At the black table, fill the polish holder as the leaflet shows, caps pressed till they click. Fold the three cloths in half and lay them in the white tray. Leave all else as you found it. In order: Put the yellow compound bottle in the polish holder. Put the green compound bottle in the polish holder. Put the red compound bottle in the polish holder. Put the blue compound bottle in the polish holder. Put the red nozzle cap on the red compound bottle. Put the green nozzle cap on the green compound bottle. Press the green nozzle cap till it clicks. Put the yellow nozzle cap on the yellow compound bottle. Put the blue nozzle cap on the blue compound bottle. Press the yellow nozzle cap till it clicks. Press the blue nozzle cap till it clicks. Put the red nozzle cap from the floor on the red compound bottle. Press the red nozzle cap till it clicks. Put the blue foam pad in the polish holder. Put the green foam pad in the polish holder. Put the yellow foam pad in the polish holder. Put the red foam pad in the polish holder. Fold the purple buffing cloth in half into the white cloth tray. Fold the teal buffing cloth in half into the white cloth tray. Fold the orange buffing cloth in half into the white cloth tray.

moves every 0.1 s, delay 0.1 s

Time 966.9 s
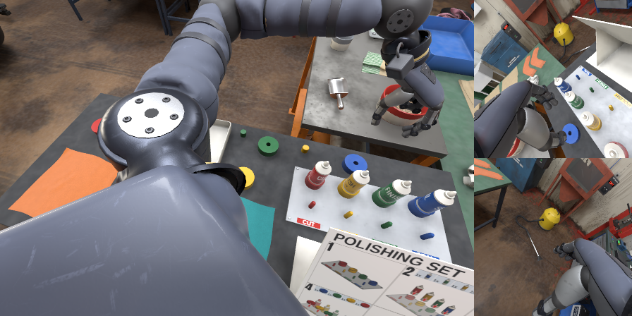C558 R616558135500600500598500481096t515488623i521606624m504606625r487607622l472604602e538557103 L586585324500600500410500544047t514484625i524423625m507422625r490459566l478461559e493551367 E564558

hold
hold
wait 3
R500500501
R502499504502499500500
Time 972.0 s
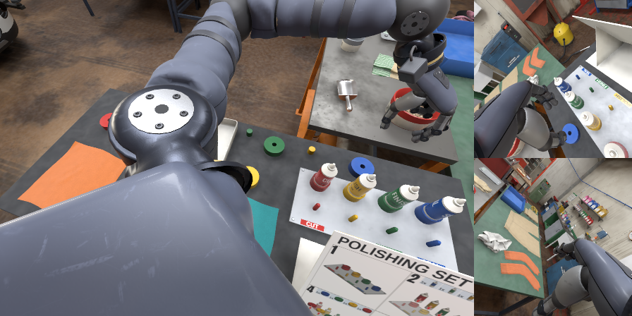C558 R693547205534592520551464579096t515488623i521606624m504606625r487607622l472604602e603550147 L588585322500600500411500546047t514484625i524423625m507422625r490459566l478461559e496551367 E565558

R488514528501487513500e511500529
R486514525501487512500e509502527
R486513523501488510500e507502523
R487511520502489509500e505502520
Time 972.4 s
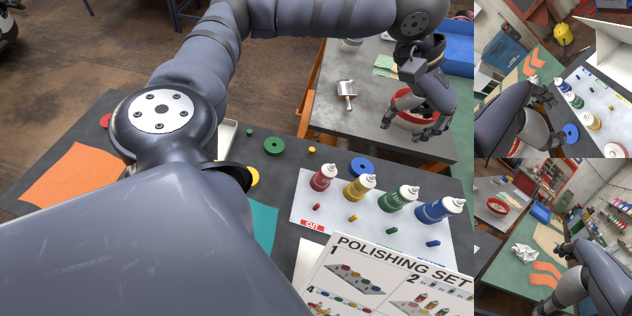C558 R686554217511596525540472587096t515488623i521606624m504606625r487607622l472604602e608550160 L588585322500600500411500546047t514484625i524423625m507422625r490459566l478461559e496551367 E565558

R488508517502491507500e505501517
R489506514501492506500e504501516
R491505511501494505500
R493504508501496504500
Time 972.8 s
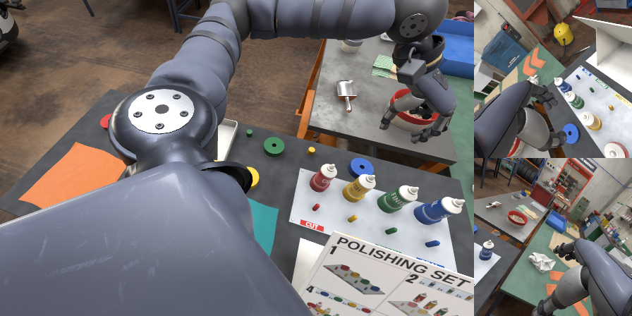C558 R681557224498596528531474592096t515488623i521606624m504606625r487607622l472604602e610551168 L588586322500600500411500546047t514484625i524423625m507422625r490459566l478461559e496551367 E565558

R497500505501497502500
hold
hold
hold
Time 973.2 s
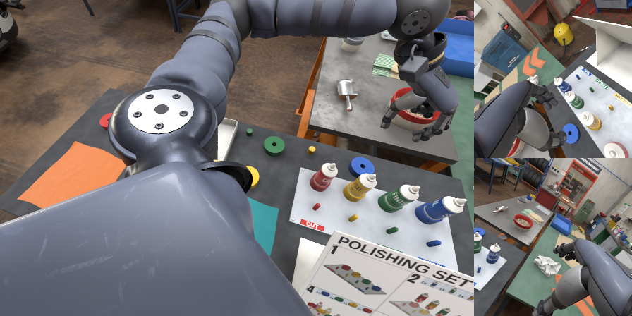C558 R679558226494596529528474592096t515488623i521606624m504606625r487607622l472604602e610551170 L588585322500600500411500546047t514484625i524423625m507422625r490459566l478461559e496551367 E565558

hold
R499503500499501500500t500503501i500497501m500497500r500497500l500498501 L495500503500497500500
R499506499498502500500t500511501i500489501m500488500r500488500l500491504 L489500506500494500500
R499508498497502501500t500512501i500489501m500488500r500488500 L483500510500491500500
R499509499496502502500t500512500i500488500m500488500r500489500 L478499512500489500500
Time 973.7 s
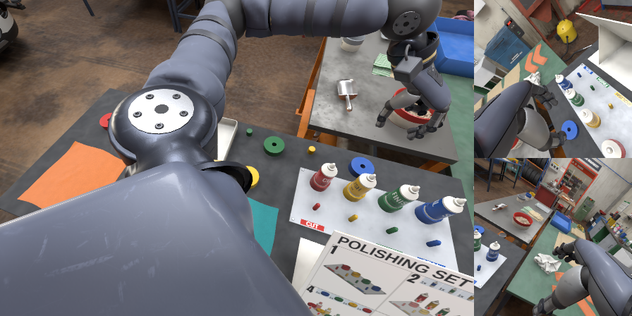C558 R679559226494596527530476592088t515495625i521597626m504599625r488599622l472598605e610552169 L585585324500600500408500540047t514484625i524423625m507422625r490459566l478461559e493551367 E565558

R499513499495503502500t500511500i500489500m500488500r500488500l501493503 L474499515500487500500
R499515499495503502500t500512500i500489500m500488500r500488500l501486503 L472500516500485501500
R499515498495503502500t500512500i500489500m500488500r500488500 L471500517500484501500
R499514498495504502500t500506500i500499500m500499500r500496500l500494501 L471500517500484500500
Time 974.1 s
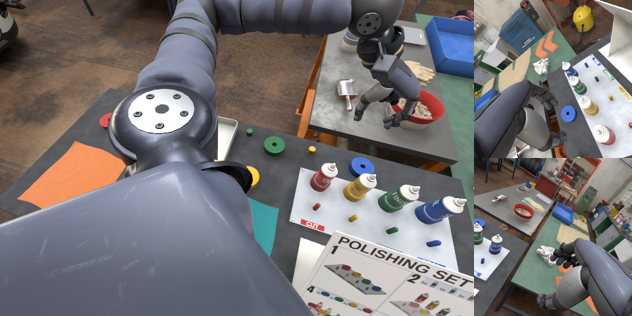C558 R679565225492598520534484592059t515510625i521584626m504584625r488584622l473586609e610554169 L574585330500600500402500521047t514484625i524423625m507422625r490459566l478461559e481550368 E565558

R499515498494504502500t501519497i500492499m500496499r500496500l500497500 L471500516500484500500
R499515498494503502500t500499500i500499500m500499500 L471500516500485500500
R500514498495503502500t501512498i500490499m500493499l500498500 L472500517500485500500
R500514499495504502500t499494501i500501500m500498500 L472500517500484501500
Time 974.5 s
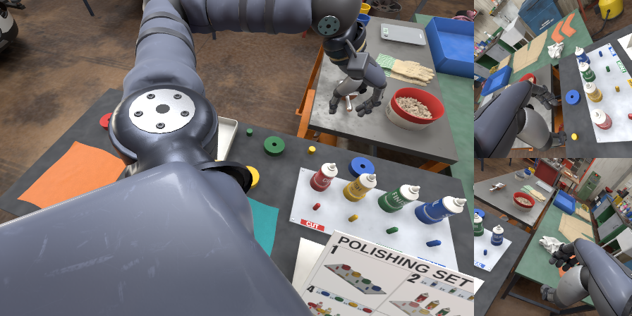C558 R679572224490599512540492591043t516520624i521578625m504579625r488579622l473581609e609556168 L562585338501600500400501497047t514484625i524423625m507422625r490459566l478461559e465549367 E565558

R499515498494504502500i500501500 L472500517500484501500
R499515498494503502500t499493501 L471499517500485500500
R500515498495503502500 L471500516500485500500
R500515498495504502500 L471500516500484501500
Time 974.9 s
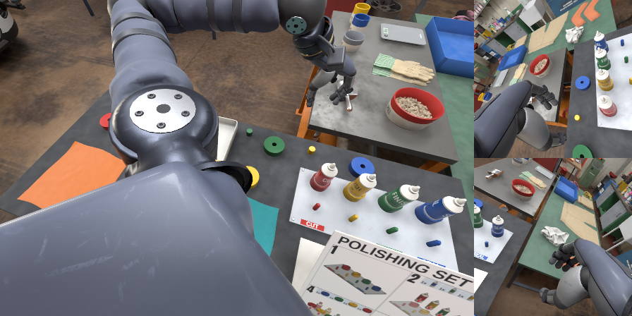C558 R678578223487599505545501590045t515517624i521577625m504577625r488578622l473580609e609558168 L549585345501600500404500474047t514484625i524423625m507422625r490459566l478461559e450547363 E565558

R499515498495504502500 L471500517500484501500
R500514499495503502500 L472500517500485500500
R500515498494503502500 L472500516501485500500e473499484
R499515498494503502500 L471500517500484500500e476502483
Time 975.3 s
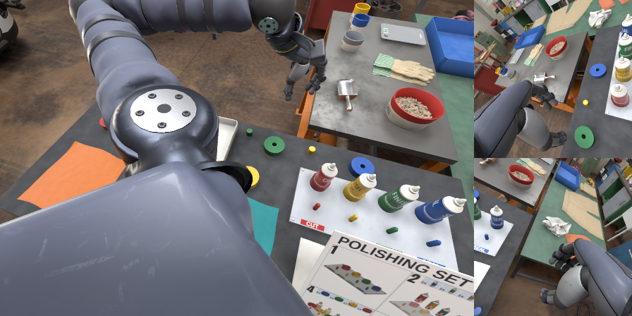C558 R678585222484599498549510587046t515516624i521577625m504577625r488578622l473580609e609559168 L537585352500600500412500452047t514484625i524423625m507422625r490459566l478461559e437546356 E565558

R499515499495503502500 L471500517500484500500e477501482
R499515499495504502500 L471500517500485501500e478498482
R500515498495504502500 L471499517500485501500
R500515498495503502500 L471499517500484500500
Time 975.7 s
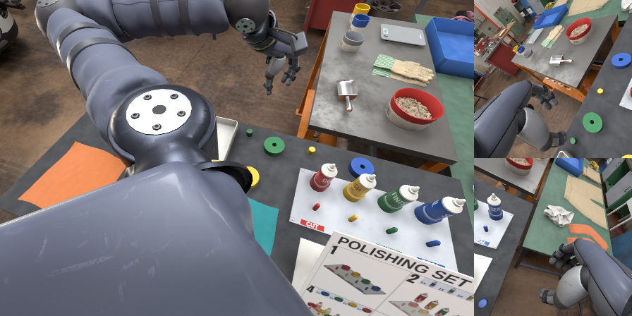C558 R678592221481598491553518583046t515516624i521577625m504577625r488578622l473580609e609561169 L524586359500600500426500433047t514484625i524423625m507422625r490459566l478461559e426546348 E565558

R500515498494503502500 L472500516501484500500
R500515499494504502500 L472500516500484501500
R500515499495504502500 L471500517500484501500
R499515498495503502500 L471500517500485500500
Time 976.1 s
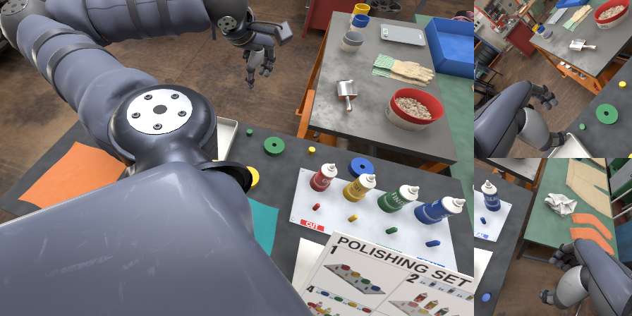C558 R678598220477596484557527578046t515516624i521577625m504577625r488578622l473580609e609562171 L512585367500600500445500417047t514484625i524423625m507422625r490459566l478461559e418545340 E565558

R499515498494503502500 L471500517500485500500
R500515498494503502500 L471500516500484500500e490502485
R500515498495504502500 L472500517500484500500
R500514498495504502500 L472499517501485500500
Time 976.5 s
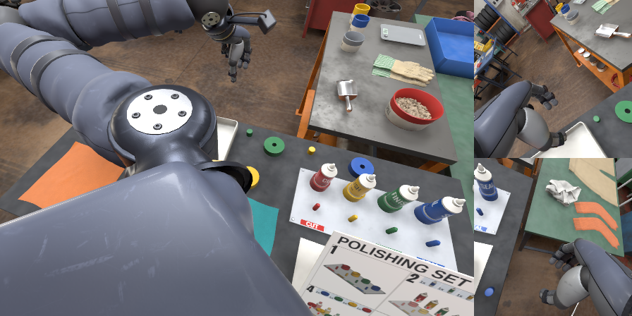C558 R677605219473594477559535572046t515516624i521577625m504577625r488578622l473580609e609563174 L499585374500600500466500406047t514484625i524423625m507422625r490459566l478461559e412545332 E565558

R500515499495503502500 L471500517500484501500
R499515498494503502500 L471500516500484501500
R499515498494504502500 L471500517500484501500
R500515499495503502500 L472500516500485500500
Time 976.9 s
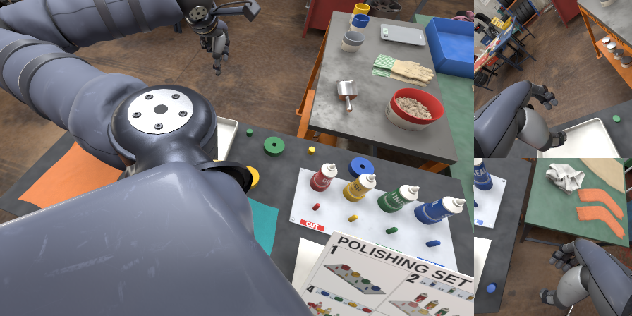C558 R677611217468590471562543566046t515516624i521577625m504577625r488578622l473580609e609565177 L486585381500600500489500401047t514484625i524423625m507422625r490459566l478461559e409544326 E565558

R500514498495503502500 L474500515500486500500e496502493
R500512498496503502500 L477500514500487500500
R500509499497502501500 L482499511501490501500
R500506499498501501500 L487499507501493501500
